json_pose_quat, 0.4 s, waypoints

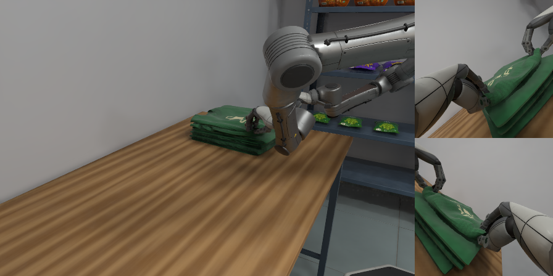R 632 -160 88, 58 28 -76, 69 33 64, 5, tips 17 40 133, 24 61 135, 7 62 135, -11 57 132. L 633 77 89, 58 -29 -76, -68 34 -65, 2, tips 17 -42 132, 24 -60 135, 6 -61 135, -11 -57 132. Base. Camera 215 1099 475, 48 -80 -36, -86 -52 0
{"right": {"position": [0.632, -0.160, 0.088], "rotation": [0.184, 0.502, 0.794, 0.289], "gripper": 0.005, "thumb": [0.017, 0.040, 0.133], "index": [0.024, 0.061, 0.135], "middle": [0.007, 0.062, 0.135], "ring": [-0.011, 0.057, 0.132]}, "left": {"position": [0.633, 0.077, 0.089], "rotation": [0.178, -0.494, 0.799, -0.294], "gripper": 0.002, "thumb": [0.017, -0.042, 0.132], "index": [0.024, -0.060, 0.135], "middle": [0.006, -0.061, 0.135], "ring": [-0.011, -0.057, 0.132]}, "base": [0.000, 0.000, 0.000]}

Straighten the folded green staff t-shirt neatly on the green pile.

{"right": {"position": [0.631, -0.161, 0.088], "gripper": 0.000, "thumb": [0.018, 0.057, 0.128], "index": [0.023, 0.050, 0.131], "middle": [0.006, 0.054, 0.133], "ring": [-0.011, 0.055, 0.131]}, "left": {"position": [0.631, 0.079, 0.089], "gripper": 0.000, "thumb": [0.018, -0.056, 0.128], "index": [0.023, -0.051, 0.132], "middle": [0.006, -0.055, 0.133], "ring": [-0.011, -0.056, 0.132]}}
